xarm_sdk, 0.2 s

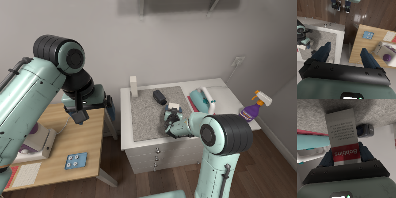R 479 -238 109, 84 -30 -44, 34 94 0, 69. L 282 122 400, 0 0 -100, 0 100 0, 94. Camera 33 -12 753, 65 -10 -76, -15 -99 0
right.set_servo_cartesian([479.0, -238.3, 109.2, -179.9, 63.8, 160.3])
right.set_gripper_position(623)
left.set_servo_cartesian([281.7, 122.2, 399.7, -180.0, 0.1, 180.0])
left.set_gripper_position(850)

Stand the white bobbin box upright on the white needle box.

right.set_servo_cartesian([486.9, -226.4, 148.2, -179.9, 63.8, 160.8])
right.set_gripper_position(606)
left.set_servo_cartesian([281.3, 122.1, 399.8, -180.0, 0.1, 180.0])
